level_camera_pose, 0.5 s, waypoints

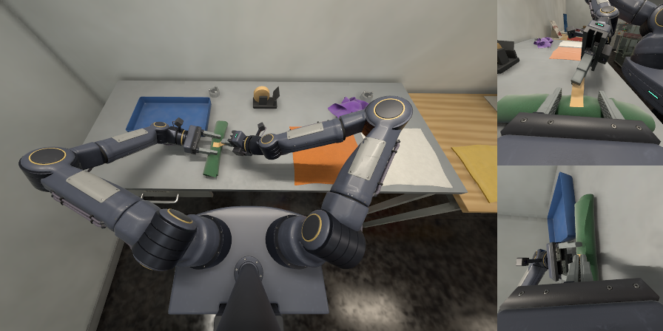R -98 574 401, -78 47 41, 50 87 -5, 2. L -137 587 397, 97 24 -9, -9 1 -100, 70. Base. Head 0 63. Camera 1489, 0 89 45, 100 0 0
R475644350422547541550587495002 L466647349597524491491501400070 B500500500 E500500

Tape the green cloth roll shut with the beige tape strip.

R476645350422547541550587495000 L466647349597524491491500400070
